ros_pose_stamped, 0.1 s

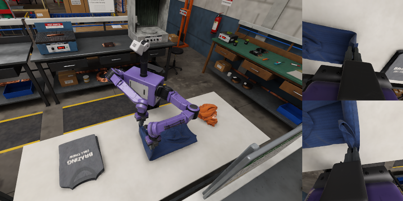R 366 184 1001, 0 -1 -100, 82 -57 0, 5. L 500 359 1005, 1 0 -100, 82 -57 1, 8. Base. Camera 985 555 1909, -67 -33 -67, -49 87 7
right_pose: {position: {x: 0.3659, y: 0.1845, z: 1.0007}, orientation: {x: 0.885, y: 0.465, z: -0.001, w: 0.002}}
right_gripper: {position: 0.0049}
left_pose: {position: {x: 0.4998, y: 0.3586, z: 1.0047}, orientation: {x: 0.886, y: 0.463, z: 0.004, w: 0.003}}
left_gripper: {position: 0.0078}
base: {forward: 0.0000, left: 0.0000, turn_left: 0.000}

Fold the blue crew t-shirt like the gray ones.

right_pose: {position: {x: 0.3597, y: 0.1896, z: 1.0084}, orientation: {x: 0.885, y: 0.465, z: -0.003, w: 0.001}}
right_gripper: {position: 0.0000}
left_pose: {position: {x: 0.4926, y: 0.3640, z: 1.0125}, orientation: {x: 0.886, y: 0.463, z: 0.002, w: 0.001}}
left_gripper: {position: 0.0069}
base: {forward: -0.0002, left: 0.0000, turn_left: 0.000}
